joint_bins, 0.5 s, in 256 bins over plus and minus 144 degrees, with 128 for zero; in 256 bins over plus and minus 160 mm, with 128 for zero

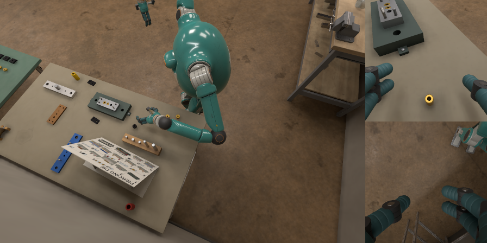R joints 37 126 -17 129 123 -78 -77, 290 -368 1069, 0 0 -100, -34 94 0, 40, tips 0 -29 145, 12 28 146, -12 28 146. L joints -11 55 16 133 -96 54 -128, 363 274 917, 55 -60 -58, -79 -60 -13, 90, tips 0 57 146, 12 -51 147, -12 -50 147. Torso joints 471. Base. Camera 170 826 1983, -3 -40 -92, -99 13 -2

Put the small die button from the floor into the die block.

128 128 128 128 128 128 128 81 128 128 128 128 128 128 128 128 128 136 137 123 131 120 138 150 112 128 118 128 128 141 128 128 142 128 128 128 128 128
